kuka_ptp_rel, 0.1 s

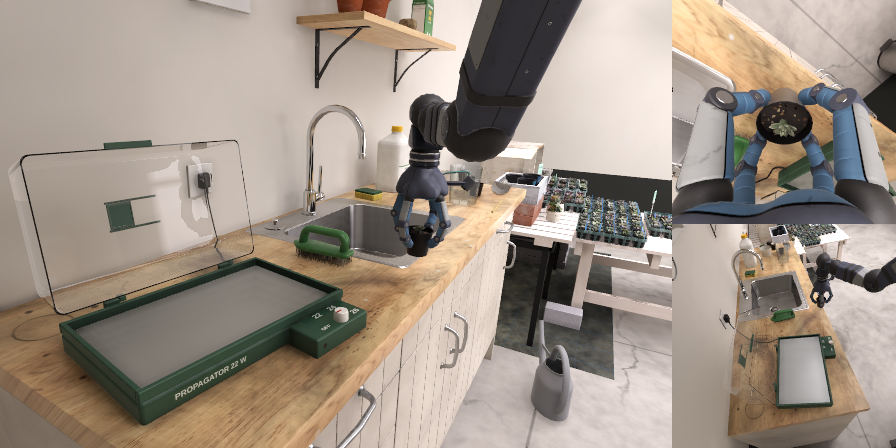R joints 33 30 69 0 -99 -134, 397 -254 110, 1 -1 -100, -21 98 -1, 47, tips 0 -32 147, 33 0 146, 0 31 147, -30 0 146. Torso joints 610. Base. Camera -203 376 388, 78 -55 -29, -57 -82 3

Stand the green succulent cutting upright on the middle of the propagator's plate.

PTP_REL {A1 -0.01, A2 -0.06, A3 0.38, A4 0.04, A5 -0.33, A6 -0.03}
GRIP(32.1)
